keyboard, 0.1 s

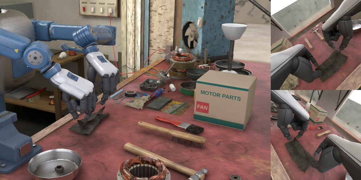R -199 493 1090, 0 99 14, 100 0 -3, 7, tips 22 46 177, 22 88 178, 9 62 105, -14 57 94, -31 56 84. L -148 490 1234, -8 99 -10, -79 0 61, 7, tips 21 -45 177, 22 -87 178, 9 -62 105, -14 -57 94, -30 -56 85. Camera 1452, 0 34 94, 100 0 0

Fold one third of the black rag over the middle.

R> e1 L> d1
